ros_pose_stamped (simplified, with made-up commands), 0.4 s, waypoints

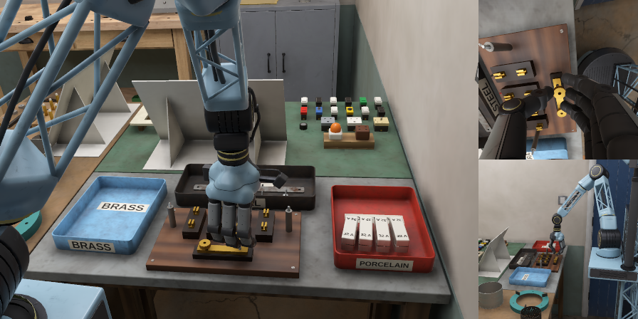R 465 -261 72, 0 0 -100, -99 14 0, 20, tips 0 -20 176, 30 14 177, 0 23 179, -30 15 177. Camera -278 -450 686, 84 20 -50, 20 -98 -6
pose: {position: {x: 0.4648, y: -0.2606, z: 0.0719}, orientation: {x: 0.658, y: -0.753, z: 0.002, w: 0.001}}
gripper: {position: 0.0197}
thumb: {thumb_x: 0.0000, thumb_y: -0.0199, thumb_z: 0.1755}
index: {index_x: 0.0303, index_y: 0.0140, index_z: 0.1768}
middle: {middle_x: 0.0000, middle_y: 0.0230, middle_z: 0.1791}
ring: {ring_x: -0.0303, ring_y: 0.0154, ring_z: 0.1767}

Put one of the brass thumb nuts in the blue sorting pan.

pose: {position: {x: 0.4690, y: -0.2484, z: 0.0983}, orientation: {x: 0.615, y: -0.788, z: 0.001, w: 0.000}}
gripper: {position: 0.0054}
thumb: {thumb_x: 0.0000, thumb_y: -0.0189, thumb_z: 0.1755}
index: {index_x: 0.0303, index_y: 0.0160, index_z: 0.1778}
middle: {middle_x: 0.0000, middle_y: 0.0164, middle_z: 0.1772}
ring: {ring_x: -0.0303, ring_y: 0.0185, ring_z: 0.1775}
